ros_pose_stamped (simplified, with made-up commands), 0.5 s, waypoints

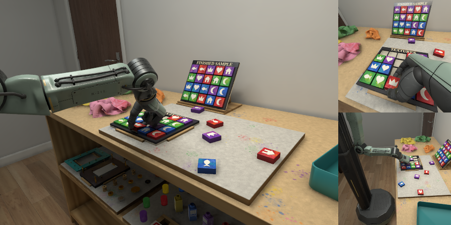R 439 58 51, -17 56 -81, 98 -2 -21, 25, tips 20 26 149, 20 86 150, 8 53 80, -13 50 71. Base. Camera -26 -542 348, 68 65 -33, 68 -73 -5
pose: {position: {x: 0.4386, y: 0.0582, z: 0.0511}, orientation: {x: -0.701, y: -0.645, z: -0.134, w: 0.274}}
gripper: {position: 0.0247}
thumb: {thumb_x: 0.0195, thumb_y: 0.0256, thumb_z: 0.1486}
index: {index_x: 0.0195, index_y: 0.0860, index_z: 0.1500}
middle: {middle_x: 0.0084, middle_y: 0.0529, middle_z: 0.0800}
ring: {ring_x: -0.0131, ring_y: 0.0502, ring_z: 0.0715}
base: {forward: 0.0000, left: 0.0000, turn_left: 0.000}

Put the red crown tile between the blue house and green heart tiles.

pose: {position: {x: 0.4385, y: 0.0582, z: 0.0512}, orientation: {x: -0.701, y: -0.645, z: -0.134, w: 0.274}}
gripper: {position: 0.0279}
thumb: {thumb_x: 0.0195, thumb_y: 0.0234, thumb_z: 0.1487}
index: {index_x: 0.0194, index_y: 0.0883, index_z: 0.1500}
middle: {middle_x: 0.0084, middle_y: 0.0529, middle_z: 0.0799}
ring: {ring_x: -0.0131, ring_y: 0.0494, ring_z: 0.0721}
